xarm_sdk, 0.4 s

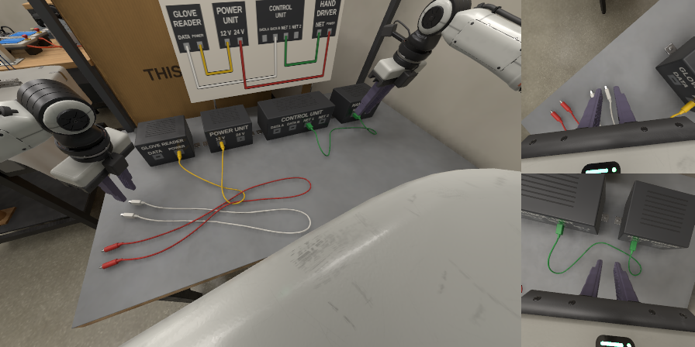R 438 -600 121, 25 -3 -97, -11 -99 0, 26. L 524 162 62, 17 20 -97, 74 -67 -1, 26. Base. Head -29 52. Camera 136 -36 453, 54 -29 -79, -48 -88 0
right.set_servo_cartesian([438.4, -599.7, 121.1, -180.0, -14.4, -6.1])
right.set_gripper_position(171)
left.set_servo_cartesian([523.8, 162.1, 61.8, -179.5, -15.0, 48.0])
left.set_gripper_position(171)
base.move(0.0, 0.0, 0.0)
head.move(-28.6, 52.0)

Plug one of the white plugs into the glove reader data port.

right.set_servo_cartesian([419.0, -496.6, 146.8, -179.8, -14.5, 0.2])
left.set_servo_cartesian([525.4, 158.9, 57.8, -180.0, -15.1, 49.5])
base.move(0.2, -0.1, 0.0)
